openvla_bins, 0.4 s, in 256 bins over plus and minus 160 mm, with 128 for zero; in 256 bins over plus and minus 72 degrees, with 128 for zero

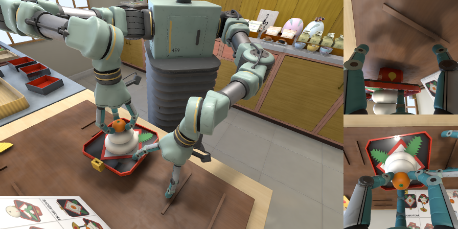R -159 31 505, -5 78 63, 41 59 -70, 33, tips 0 -24 146, 23 12 146, -20 12 145. L -33 160 521, -42 67 61, 31 74 -59, 142, tips 0 82 146, 71 -41 147, -72 -41 146. Base. Camera 515, 5 -77 -63

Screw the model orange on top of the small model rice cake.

128 128 128 128 128 128 32 128 128 128 128 128 128 128 127 128 128 128 128 128 128 128 255 128 128 128 128 128 128 128 128 128 128 128 128
